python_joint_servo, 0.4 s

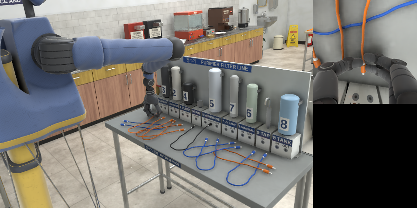R joints 85 5 -113 85 -64 -8 67, 743 150 17, 8 4 -100, -24 97 2, 1, tips 0 -15 158, 15 5 160, -15 11 159. Torso joints 859. Camera -225 -1323 788, 52 77 -36, 81 -59 -8
arm.servo_j([1.480, 0.079, -1.969, 1.480, -1.112, -0.132, 1.163])
arm.gripper.move(0.001)
arm.move_thumb(0.000, -0.015, 0.158)
arm.move_index(0.015, 0.005, 0.160)
arm.move_middle(-0.015, 0.011, 0.159)
torso.move(0.859)

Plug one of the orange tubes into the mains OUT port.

arm.servo_j([1.540, 0.051, -1.964, 1.626, -1.100, -0.395, 1.388])
arm.gripper.move(0.000)
arm.move_thumb(0.000, -0.012, 0.157)
arm.move_index(0.015, 0.002, 0.158)
arm.move_middle(-0.015, 0.008, 0.159)
torso.move(0.858)
